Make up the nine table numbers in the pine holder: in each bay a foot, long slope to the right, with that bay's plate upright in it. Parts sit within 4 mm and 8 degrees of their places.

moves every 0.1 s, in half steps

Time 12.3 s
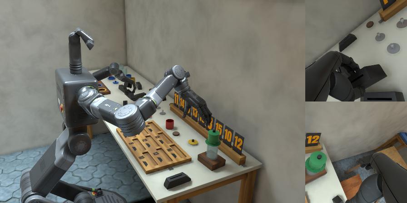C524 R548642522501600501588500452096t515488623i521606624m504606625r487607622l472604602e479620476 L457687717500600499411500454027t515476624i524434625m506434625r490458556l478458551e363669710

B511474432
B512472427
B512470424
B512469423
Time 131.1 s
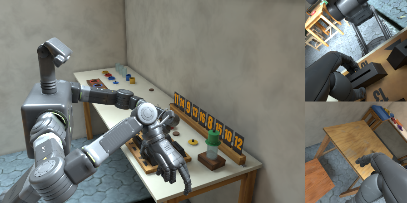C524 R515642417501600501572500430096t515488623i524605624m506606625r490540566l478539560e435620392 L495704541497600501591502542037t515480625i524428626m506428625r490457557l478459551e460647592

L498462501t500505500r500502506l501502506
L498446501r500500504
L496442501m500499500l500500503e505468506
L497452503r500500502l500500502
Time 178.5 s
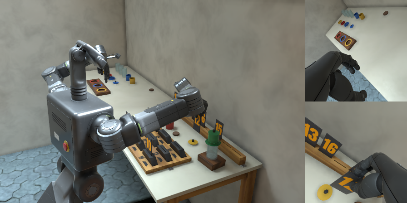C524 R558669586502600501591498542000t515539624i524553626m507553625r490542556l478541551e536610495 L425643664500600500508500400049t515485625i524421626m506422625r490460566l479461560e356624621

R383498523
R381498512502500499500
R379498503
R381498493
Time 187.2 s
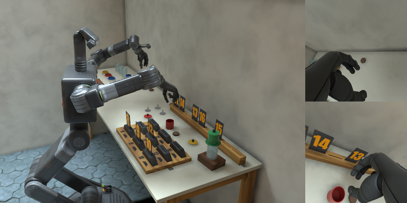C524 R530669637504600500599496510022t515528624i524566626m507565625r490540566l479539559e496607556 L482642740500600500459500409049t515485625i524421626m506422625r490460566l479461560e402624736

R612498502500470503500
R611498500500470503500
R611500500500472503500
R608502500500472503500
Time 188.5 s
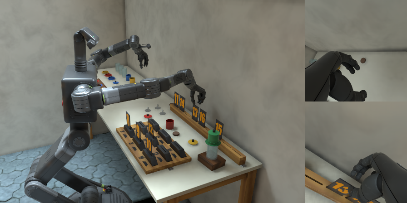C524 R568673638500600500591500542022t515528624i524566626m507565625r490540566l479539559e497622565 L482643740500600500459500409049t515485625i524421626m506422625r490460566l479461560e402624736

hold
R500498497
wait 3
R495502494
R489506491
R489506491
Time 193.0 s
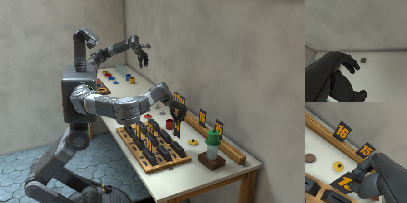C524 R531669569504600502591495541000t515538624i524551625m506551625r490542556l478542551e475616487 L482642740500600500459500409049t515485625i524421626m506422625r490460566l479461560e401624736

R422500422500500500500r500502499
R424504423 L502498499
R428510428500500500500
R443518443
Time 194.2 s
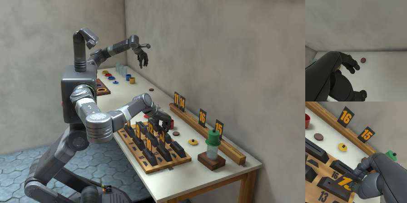C524 R512675551505600502591495541000t515538624i524551625m506551625r490543556l478542551e451625469 L482642740500600500459500409049t515485625i524421626m506422625r490460566l479461560e401624736

R514508507502498499500
R512508505
hold
hold
hold
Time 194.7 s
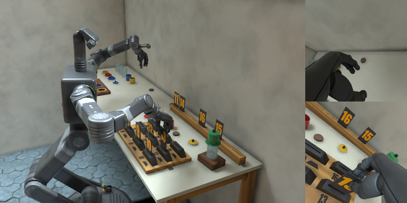C524 R514676552506600502591494542000t515538624i524551625m506551625r490543556l478542551e452625470 L482642740500600500459500409049t515485625i524421626m506422625r490460566l479461560e401624736

hold
hold
R506500498
hold
R504500499
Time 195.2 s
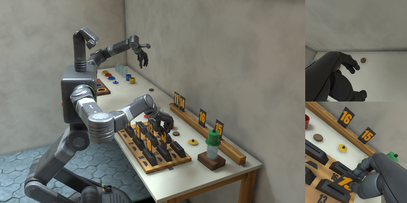C524 R514676552506600502591494542000t515538624i524551625m506551625r490543556l478542551e452625470 L482642740500600500459500409049t515485625i524421626m506422625r490460566l479461560e401624736

hold
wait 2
R502502499
R502504499
R500512500
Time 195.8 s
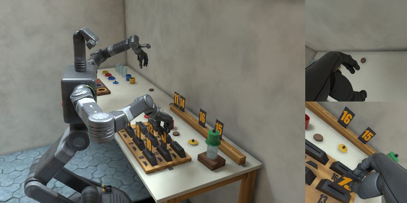C524 R514676552506600502591494542000t515538624i524551625m506551625r490543556l478542551e452625470 L482642740500600500459500409049t515485625i524421626m506422625r490460566l479461560e401624736

R502518499
R502522499
R503520497t500509497m500496498
R502520499
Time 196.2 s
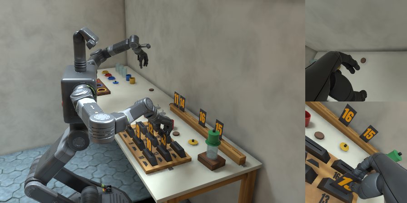C524 R514680552506600502591494542000t515538624i524551625m506551625r490543556l478542551e453626470 L482642740500600500459500409049t515485625i524421626m506422625r490460566l479461560e401624736

R502518499
R502512499
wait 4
R503502497
hold
hold
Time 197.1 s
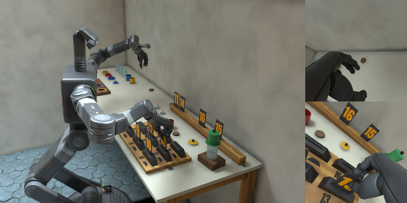C524 R514683552506600502590494542000t515538624i524551625m506552625r490543556l478542551e453626470 L482642740500600500459500409049t515485625i524421626m506422625r490460566l479461560e401624736

Rt500507498i499497499m500497498 L517504486500502500500t500497500i500504500m500503500
Rt500502500i500499500m500499500 L533512471500506500500t500491500i500509500m500508500
Rt500499500i500501500m500501500 L558524453500514500500t500488500i500513500m500512500
Rt500499500i500501500m500501500 L576532441500524500500t500498500i500502500m500501500
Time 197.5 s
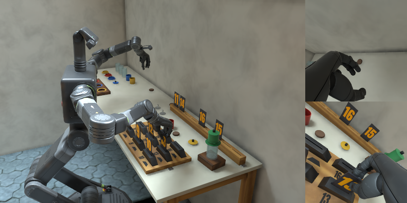C524 R514683552506600502591494542000t515537624i524552626m507552626r490543556l478542551e453626470 L488645736501600500455500411034t515478625i524429626m506429625r490460566l479461560e406624736

Rt500498500i500502500m500502500 L586538429501530502500t500493499i499504499m500503499r500500499l500500499
R502496499t500498500i500503500m500503500 L591538425501532502500t500497500i500503500m500504500r500500499l500501500
R502480499t500494500i500507500m500507500r500499501l500499501 L591538425500532500500m500505500r501500500l500501500
R503462497t500491500i500512500m500512500r500499502 L590538426499532498500t500501500i500501500m500499500r500500501l500500501e565502481
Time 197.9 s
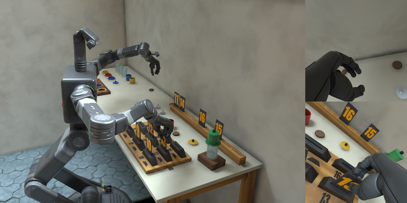C524 R514682552505600502591494542007t515534624i524556625m507556626r490543556l478542551e453626470 L505653721500600500437500423024t515473624i524434626m506434625r490460566l479461559e420625733

R509438489500506500500t500494500i500510500m500510500r500498506l501498505 L588540427499532498500t500492498i499504499m500503499r500500499l500499499
R519424479500514500500r500499504l501499503 L590538426502532499500t500499500i500501500m500501500r499500500l500499500
R530430464498526501500r500498507l501499506e500480503 L591540425502532499500
R538450455500534503500i499500500l500499504e504482505 L590540426500532500500r500500501
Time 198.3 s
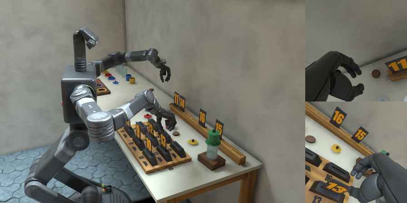C524 R517669548506600502594494533022t515528624i524565625m507566626r490541561l479540555e452623470 L523661707500600500421500439021t515471624i524435626m506434625r490460566l478461559e435626727

R544462450500538503500r500499504l500499504e507484505 L588544427500532500500i500499500
R545468445500540503500r500500502e511490507 L582552433500530500500
R543466442498540501500e508486506 L561564448500522497500
R537468442498540501500e505486503 L537572469500512497500
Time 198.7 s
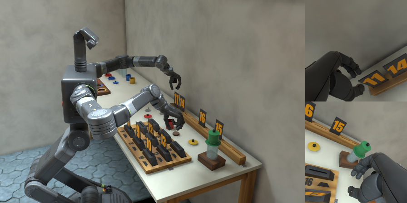C524 R526662538504600500600496507022t515528624i523565625m507566626r490540566l478539559e453621471 L539672694499600500410500456023t515472624i524435626m506434625r490460566l478461560e447630719

R529468438498540501500e503494500 L515568487
R521468435501540502500e498496501 L505550496
R515468432501540502500 L500528500
R511468430500540503500
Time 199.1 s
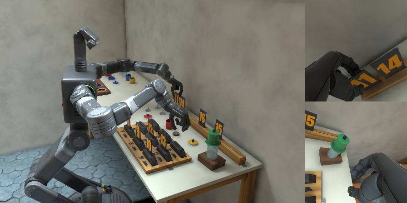C524 R530655525503600500598497479022t515528624i523565625m507566626r490540566l478539559e453619471 L541683692500600500410500457023t515472624i524434626m506434625r490460566l478461560e448635718

R508468430498540501500 L502498499500500500500
R506470430498540501500
R503470429501540502500
R498468430501540502500 L499496498
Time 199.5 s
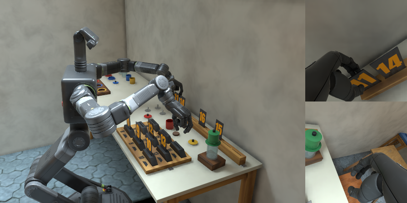C524 R531649511501600499588499452022t515528624i523565625m507566626r490540566l478539559e452619470 L541683692500600500410500457023t515472624i524434626m506434625r490460566l478461560e448635718

R496470430501540502500
R495472433500536503500
R496476443498526501500
R496480456500516500500
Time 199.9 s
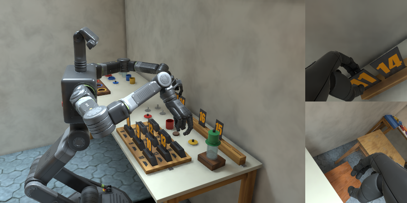C524 R530643498500600500574500433022t515528624i523565625m507566626r490540566l478539559e451619470 L541683692500600500410500457023t515472624i524434626m506434625r490460566l478461560e448635718

R496490474
R498496488
hold
hold
hold
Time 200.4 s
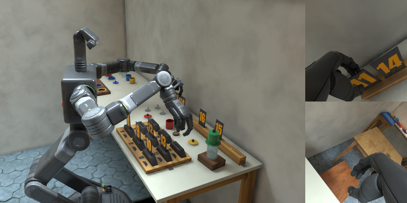C524 R530642495500600500572500430022t515528624i523565625m507566626r490540566l478539559e450619470 L541683692500600500410500457023t515472624i524434626m506434625r490460566l478461560e448635718

hold
hold
R499498498 L503500497
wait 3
Lt500495500i500506500m500505500
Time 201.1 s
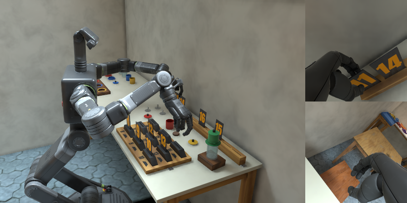C524 R530642495500600500572500430022t515528624i523565625m507566626r490540566l478539559e450619470 L541683692500600500410500457023t515472624i524434626m506434625r490460566l478461560e449635718

hold
Lt500495500i500506500m500505500
Lt500495500i500506500m500505500
Lt500496500i500506500m500505500
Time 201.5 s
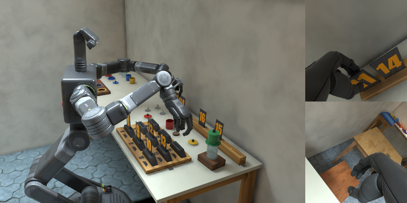C524 R530642495500600500572500430022t515528624i523565625m507566626r490540566l478539559e450619470 L541683692500600500410500457011t515466625i524441626m506440625r490460566l478461560e449635718

Lt500495500i500506500m500505500
Lt500495500i500506499m500505500
Lt500495500m500505500
L502488499t500499500i500502500m500501500
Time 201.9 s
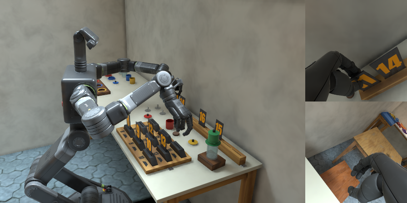C524 R530642495500600500572500430022t515528624i523565625m507566626r490540566l478539559e450619470 L541683692500600500410500457001t515462625i524447626m506446626r490460566l478461560e449635718

L500474500t500495498i499503499m500501499r500500499l501500499
L498454494t501490496i498505498m500502498r500500497l501500497
L491440487
L474440467i499506498m500504498r500500497
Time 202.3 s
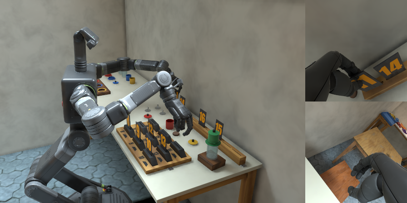C524 R530642495500600500572500430022t515528624i523565625m507566626r490540566l478539559e450619470 L541676691500600500410500457000t515461624i524448626m507446625r490460564l479460557e449632718

L453452442m499505498r500500497l500500498e491476508
L435472421502502499500l501500498e492482506
L430486412r500500497l501499498e497490503
L429496411r500500497l500499498e505496496
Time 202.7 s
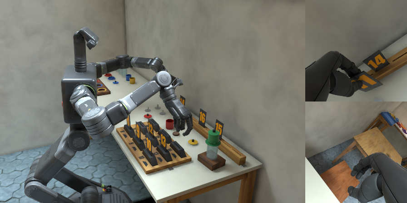C524 R530642495500600500572500430022t515528624i523565625m507566626r490540566l478539559e450619470 L529669677501600501409502458000t515461624i524448626m506446625r490460561l479460555e447629719

L430498412499500498500e511498491
L429500411r500499497l500500498e518498484
L429500411500500500500
L429498411l500499498
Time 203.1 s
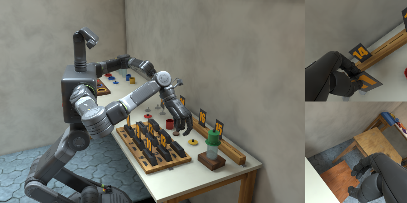C524 R530642495500600500572500430022t515528624i523565625m507566626r490540566l478539559e450619470 L515669660503600501409503458000t515461624i524449626m506446625r490459558l479460553e450628717

L429498411502500499500
L429498411r499499499e546492458
L429498411500502500500e548464448
L430500412500502500500e549438437
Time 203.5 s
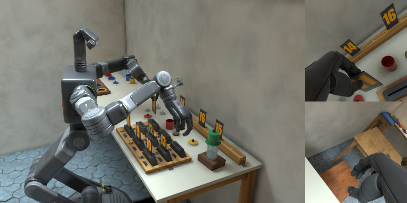C524 R530642495500600500572500430022t515528624i523565625m507566626r490540566l478539559e450619470 L500669642504600501409504458000t515461624i524449626m506446625r490459557l478458551e459626708

L429500414i498505498r500498499e549422422
L430504415e545416411
Re500500500 L434508420500500500500e539416398
L448518436e526428404
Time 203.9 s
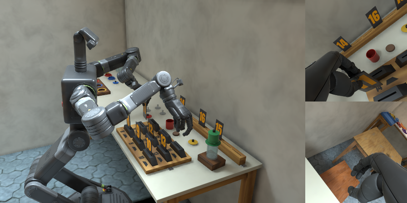C524 R530642495500600500572500430022t515528624i523565625m507566626r490540566l478539559e450619470 L486670625505600502409505459000t515461624i524448626m506447625r490457556l478458551e468610691

R501500502e498494501 L469528463e514452433
L488526486e505480466
Le501494489
L501502502500500500500
